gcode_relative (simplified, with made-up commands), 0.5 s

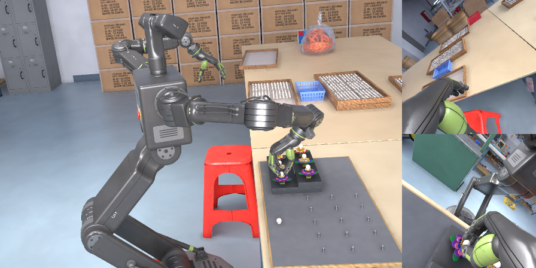R 381 -276 74, 0 -1 -100, -96 29 0, 6, tips 15 37 122, 21 59 125, 4 58 125, -13 55 122, -28 57 109. L 314 456 253, 0 0 -100, -100 0 0, 96, tips 15 12 123, 21 -106 124, 4 -106 125, -13 -107 122, -28 -104 102. Base. Camera -153 -1725 815, 17 92 -35, 97 -21 -9

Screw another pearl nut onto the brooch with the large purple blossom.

T1 G91 G1 X-1.6 Y-1.0 Z-0.5 A0.3 B0.0 C-27.9 S0.0
T1 M100 (thumb) -0.1 -4.6 3.3
T1 M100 (index) -0.2 1.8 1.1
T1 M100 (middle) -0.5 1.2 0.9
T2 G91 G1 X0.2 Y0.3 Z-0.2
